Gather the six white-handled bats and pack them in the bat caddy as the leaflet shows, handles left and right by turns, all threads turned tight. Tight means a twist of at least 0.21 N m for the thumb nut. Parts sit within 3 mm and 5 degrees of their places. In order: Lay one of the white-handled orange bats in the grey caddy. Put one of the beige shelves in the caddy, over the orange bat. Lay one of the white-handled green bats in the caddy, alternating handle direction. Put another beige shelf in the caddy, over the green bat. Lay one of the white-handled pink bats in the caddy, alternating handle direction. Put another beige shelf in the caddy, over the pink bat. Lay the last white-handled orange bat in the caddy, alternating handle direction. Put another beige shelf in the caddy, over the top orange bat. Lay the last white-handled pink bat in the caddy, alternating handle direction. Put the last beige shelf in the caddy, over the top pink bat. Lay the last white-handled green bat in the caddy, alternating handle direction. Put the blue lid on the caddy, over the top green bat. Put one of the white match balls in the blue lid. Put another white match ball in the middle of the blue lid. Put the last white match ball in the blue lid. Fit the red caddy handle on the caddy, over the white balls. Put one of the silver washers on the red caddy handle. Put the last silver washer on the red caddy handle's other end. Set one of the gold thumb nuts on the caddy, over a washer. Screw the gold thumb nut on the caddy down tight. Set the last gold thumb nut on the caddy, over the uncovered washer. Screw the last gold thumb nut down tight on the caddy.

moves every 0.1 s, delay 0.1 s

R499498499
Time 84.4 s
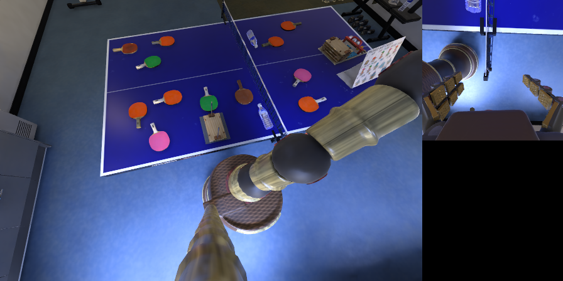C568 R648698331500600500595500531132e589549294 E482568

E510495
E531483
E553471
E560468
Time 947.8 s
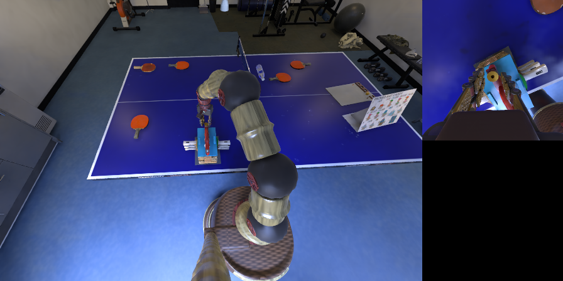C561 R491706399501600499593499462039e520569323 E497560

R501498499500471500500
R502498499500454501500
R502498499500447501500
R501498500500454500500
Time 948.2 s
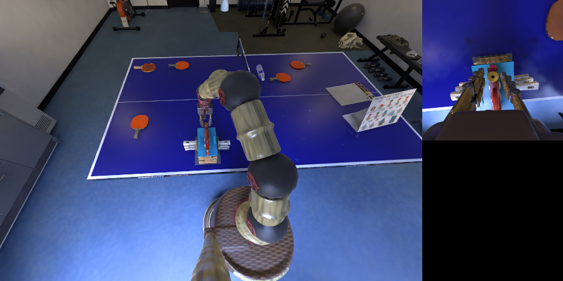C561 R491706399501600499600499509039e520569323 E497560

R500499500500475500500
hold
R502498499
R502497499500500500500
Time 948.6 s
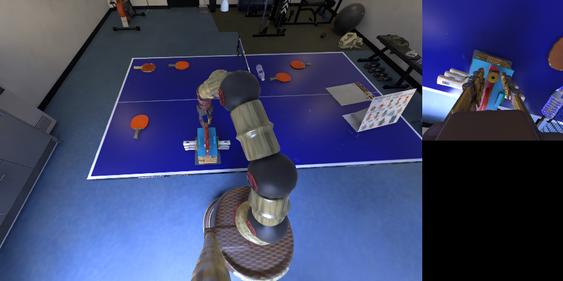C561 R491706399501600499591500541039e520569323 E497560

hold
hold
R501499499500500500461
hold
hold
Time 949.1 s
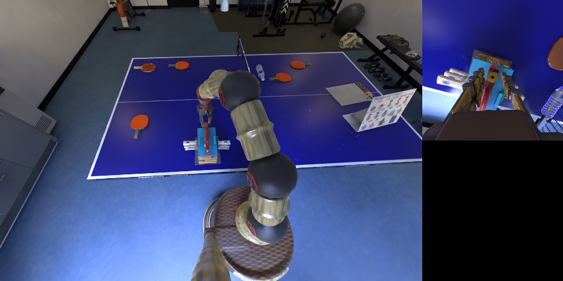C561 R491706399501600499591500541039e520569323 E497560

hold
hold
hold
hold
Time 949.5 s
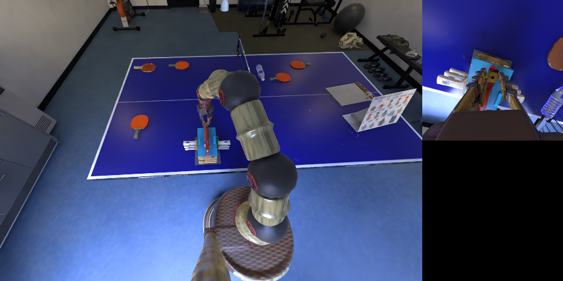C561 R491706399501600499591500541026e520569323 E497560

hold
hold
hold
hold
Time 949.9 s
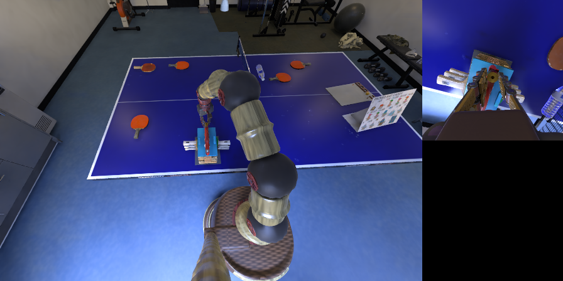C561 R491706399501600499591500541026e520569323 E497560

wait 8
R501498499500502500500
R501498499500506500500
R501498499500510500500
R501498498500511500500
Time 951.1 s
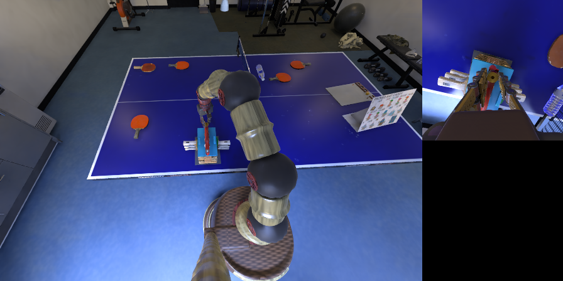C561 R491706399501600499593500536026e520569323 E497560

R501498499500499500500
hold
hold
hold
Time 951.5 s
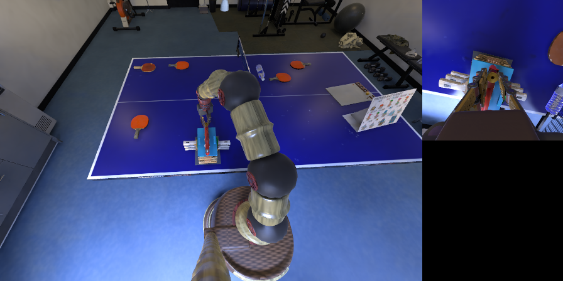C561 R491706399501600498594500534025e520569323 E497560

hold
R501498499500499500514
hold
hold
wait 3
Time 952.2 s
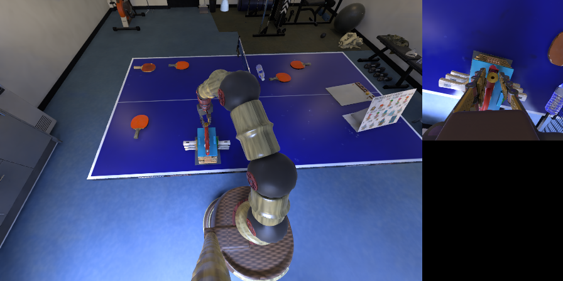C561 R491706399501600498594500535035e520570323 E497560

hold
hold
R501492499
R501484499
R501476499
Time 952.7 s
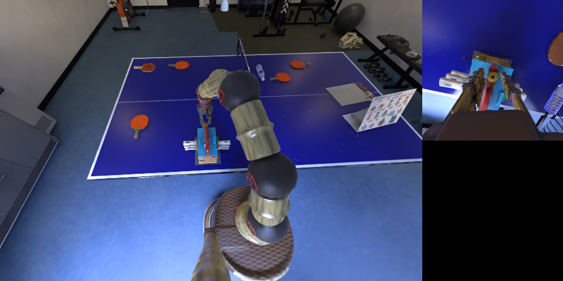C561 R491704399501600499594500535040e520569323 E497560

R501472498
R502465499
R504460499500501500496
R510465498500504500500
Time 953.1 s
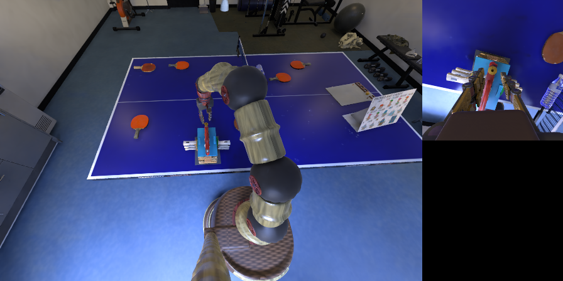C561 R491691399501600499594500535040e522563319 E497560

R519474497500507500500
R531486496500511500500
R540494495500515500500
R548498494499518500500
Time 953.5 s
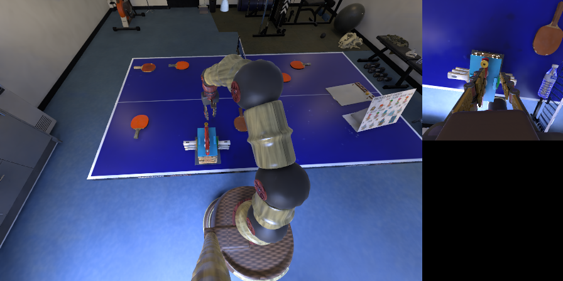C560 R501682399501600499597500523036e527557314 E497560

R553497493499520500500
R554497493500520500500
R554497493501520499500
R554497492500520499500
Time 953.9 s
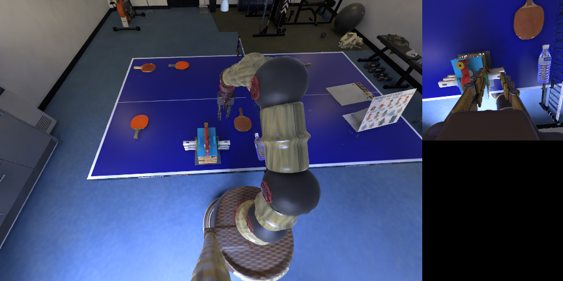C561 R522682396499600499600500493036e536553311 E497560

R554497493500521499500
R554498493500521499500
R554498493500520499500
R555497493500520500500
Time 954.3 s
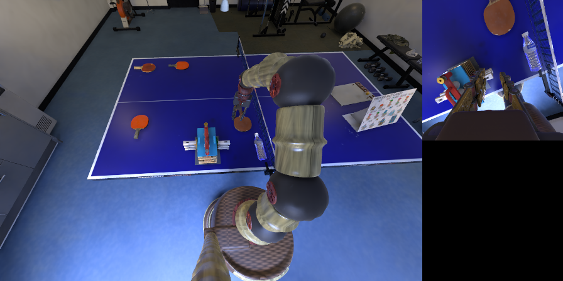C560 R545681394500600499593500463036e546551308 E497560

R555497494500520500500
R554497494500520499500
R554498493500521499500
R554497493500521499500
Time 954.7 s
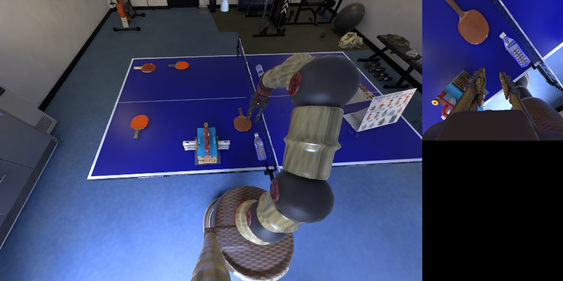C560 R568681391499600499577501437036e555551306 E497560

R554497493500520499500
R553497494500520498500
R553498493500520499500
R553498493500520499500
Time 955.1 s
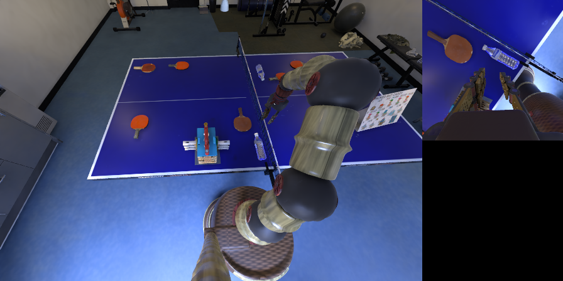C560 R591681389499600500554500416036e564551306 E497560

R553497493500520499500
R552497493500521499500
R553497494500521499500
R552498493500520499500
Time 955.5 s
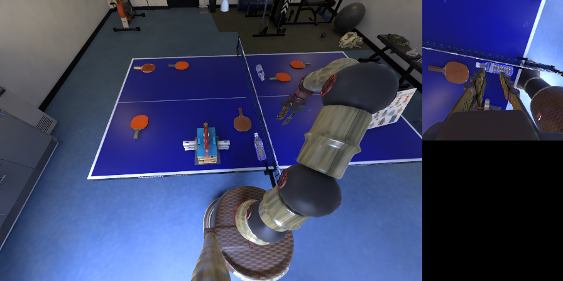C560 R615680387499600500526500403036e574554306 E497560

R552497493500520498500
R552497493500520498500
R552497493500520499500
R552497493500520499500
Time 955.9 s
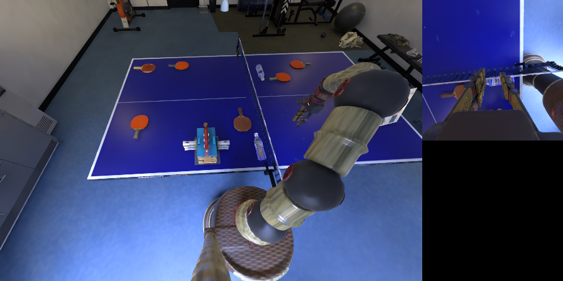C560 R638680384499600500495500400036e585558307 E497560

R551497493500520499500
R550497494500520499500
R548497494500519499500
R541497494500516498500
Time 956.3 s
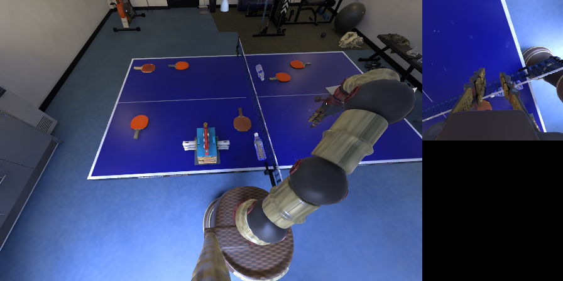C560 R660679382499600499466499406036e596565309 E497560

R532497495500513498500
R521497496500509499500
R513497497500505499500
R505498498501502499500
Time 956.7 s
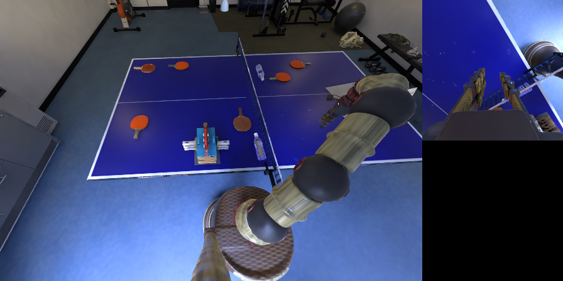C560 R673679380500600499450499414036e604570309 E497560

R501498499501501499500
hold
hold
hold
hold
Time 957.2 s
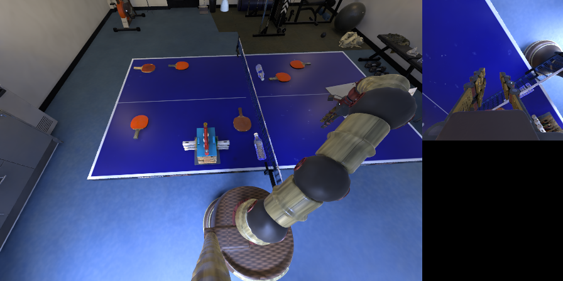C560 R674679380501600500449500414036e605571309 E497560

R498497499
R497497499
hold
hold
hold
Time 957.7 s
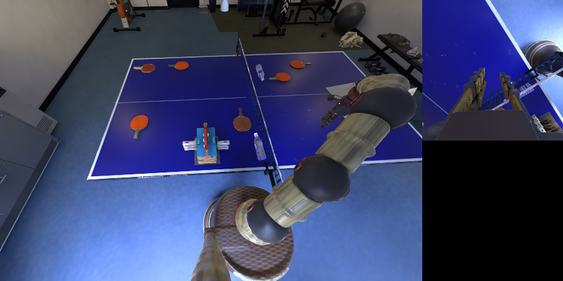C560 R674679380501600500449500414036e604571309 E497560

B497499500
B488495500
B476489501
R500497494 B465484501
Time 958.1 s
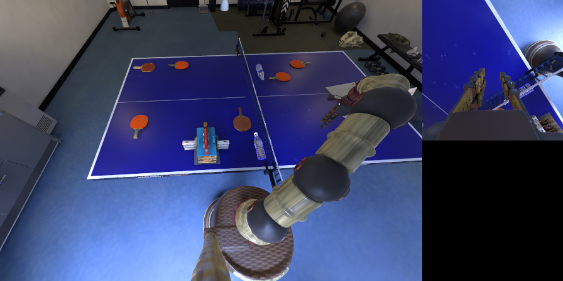C561 R674679379501600499449500414036e605570307 E497560

B459482501
B458482501
B464485501
B474489500
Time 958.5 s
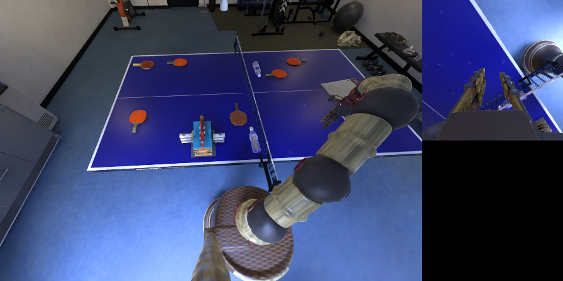C560 R674679380500600500449500414036e604570309 E497560

B488494500
hold
B499497501
B498494502
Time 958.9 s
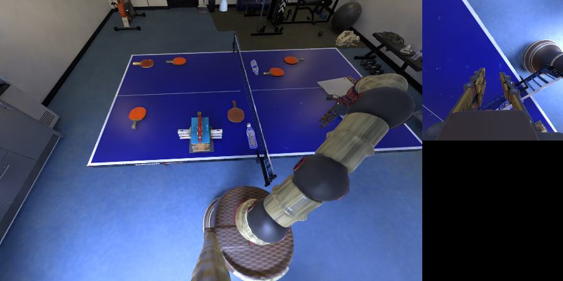C560 R673679382500600500449500414036e604571311 E497560

B498491502
B497488502
R500498498 B496486503
B496484505
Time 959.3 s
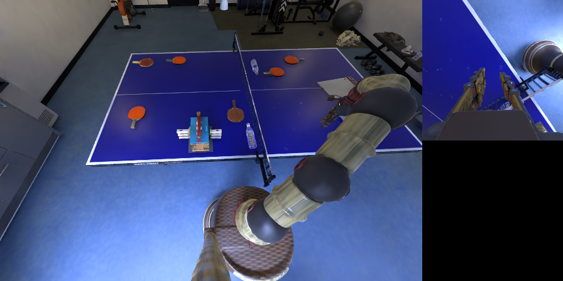C560 R674679380501600500449500414036e605571309 E497560

B495481505
B494478505
B493476506
B493473507
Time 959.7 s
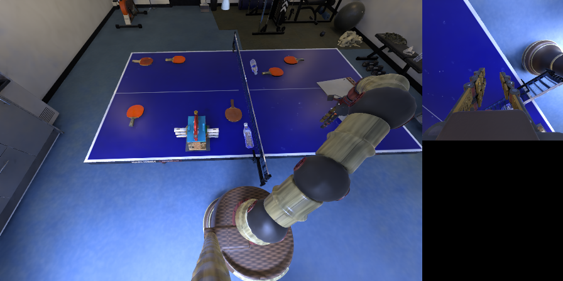C561 R674679380501600500449500414036e605571309 E497560

B492471507
B491469508
B491466508
B491464509
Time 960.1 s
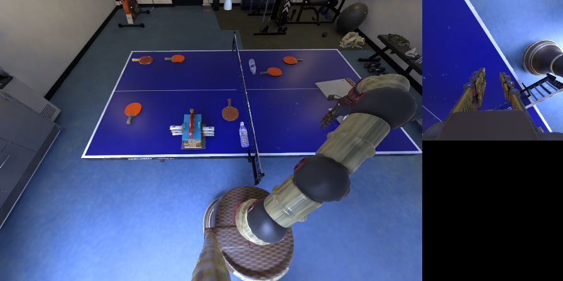C560 R674679380501600500449500414036e605571309 E497560

B490462509
B489460510
B488459510
B488457510
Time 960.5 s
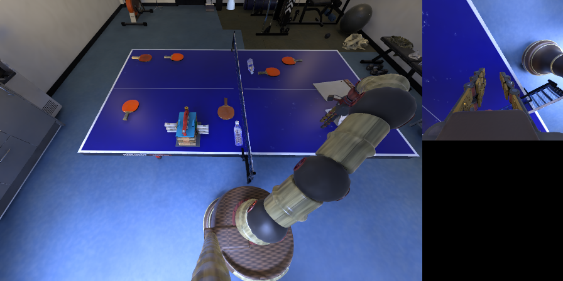C561 R674679380501600500449500414036e605571309 E497560

B488455511
B488454512
B487453512
B487451512
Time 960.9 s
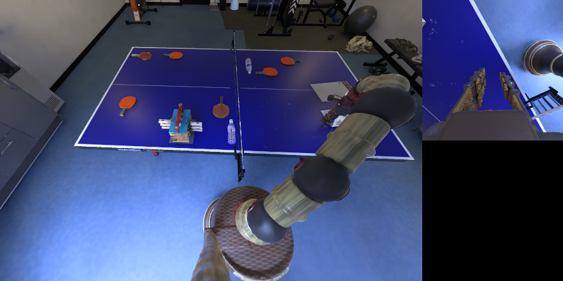C560 R674679380501600500449500414036e605571309 E497560

B486450512
B486449512
B486448513
B486447513
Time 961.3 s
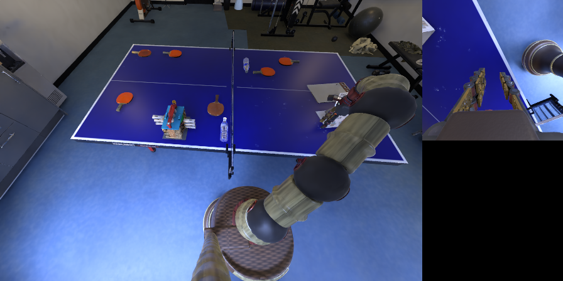C560 R674679380501600500449500414036e605571309 E497560

B486447513
B485446513
B485446513
B485446513
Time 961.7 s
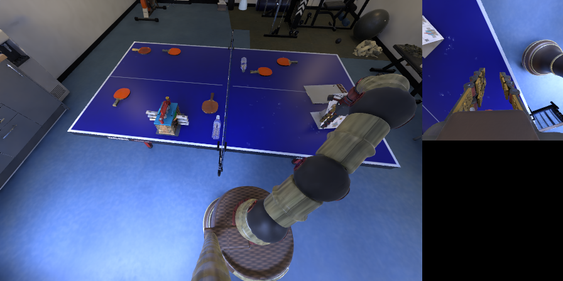C561 R674679380501600500449500414036e605571309 E497560

B485446513
B486445514
B486445514
B485446513
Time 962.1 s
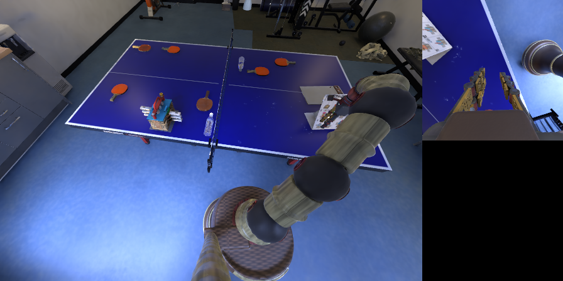C560 R673679380501600500449500414036e605571310 E497560

B485447513
B486447513
B486448513
B486449513
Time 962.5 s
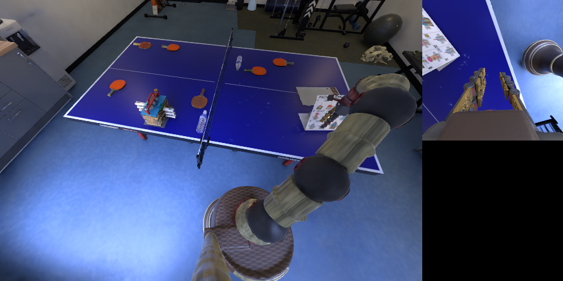C560 R673679380501600500449500414036e604570309 E497560

B487450512
B487451512
B487452512
B487453511
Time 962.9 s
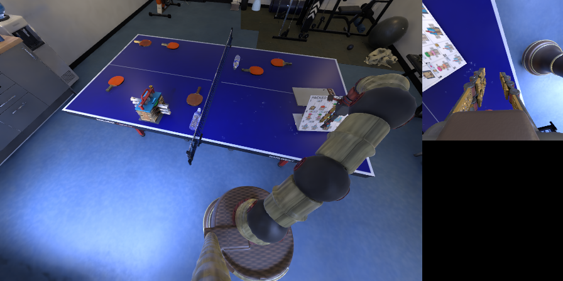C560 R673679380501600500449500414036e604571309 E497560

B488455511
B488457511
B488458510
B489460510
